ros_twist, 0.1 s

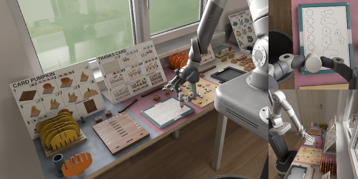R 430 80 90, 1 39 -92, 100 -3 0, 25, tips 0 -27 157, 30 109 170, 0 22 160, -30 109 170. Base. Camera -277 681 701, 78 -37 -51, -48 -87 -10

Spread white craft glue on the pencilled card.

twist: {linear: {x: 0.072, y: -0.034, z: 0.046}, angular: {x: 0.00, y: 0.00, z: 0.00}}
gripper: {position: 0.011}
thumb: {thumb_x: 0.000, thumb_y: 0.000, thumb_z: 0.000}
index: {index_x: 0.000, index_y: 0.000, index_z: 0.000}
middle: {middle_x: 0.000, middle_y: 0.000, middle_z: 0.000}
ring: {ring_x: 0.000, ring_y: 0.000, ring_z: 0.000}
cmd_vel: {linear: {x: 0.000, y: 0.000}, angular: {z: 0.00}}
